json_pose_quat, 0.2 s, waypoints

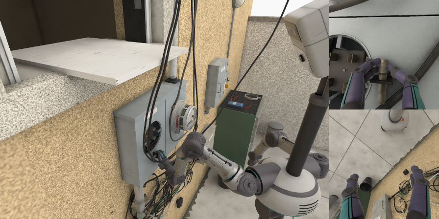R 365 -184 1139, 0 0 -100, 0 100 0, 83, tips 0 -50 96, 8 49 97, -8 49 97. L 361 440 1469, 96 25 13, 10 10 -99, 8, tips 0 9 95, 8 -10 96, -8 -10 97. Camera -460 636 2167, 85 -24 -46, -27 -96 0
{"right": {"position": [0.365, -0.184, 1.139], "rotation": [0.000, 0.000, -1.000, 0.000], "gripper": 0.083, "thumb": [0.000, -0.050, 0.096], "index": [0.008, 0.049, 0.097], "middle": [-0.008, 0.049, 0.097]}, "left": {"position": [0.361, 0.440, 1.469], "rotation": [0.609, -0.507, 0.424, -0.438], "gripper": 0.008, "thumb": [0.000, 0.009, 0.095], "index": [0.008, -0.010, 0.096], "middle": [-0.008, -0.010, 0.097]}}

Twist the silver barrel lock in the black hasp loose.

{"left": {"position": [0.361, 0.439, 1.469], "rotation": [0.677, -0.423, 0.410, -0.441], "gripper": 0.000, "thumb": [0.000, -0.023, 0.061], "index": [0.008, 0.021, 0.074], "middle": [-0.008, 0.021, 0.073]}}
